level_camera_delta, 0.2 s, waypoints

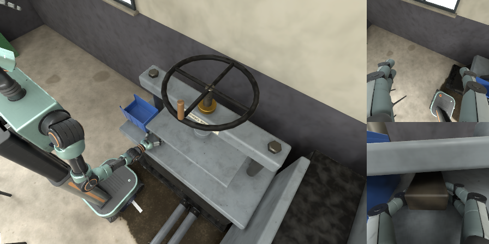R -172 1224 648, 64 22 74, 76 0 -65, 64, tips 0 -41 145, 12 40 147, -12 39 147. L -880 532 1001, 13 77 62, 97 4 -24, 126, tips 0 75 145, 12 -74 147, -12 -74 147. Camera 1247, 0 85 52, 100 0 0

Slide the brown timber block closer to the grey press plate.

R505500489500522500486t500531492i500471494m500474495 L500500499
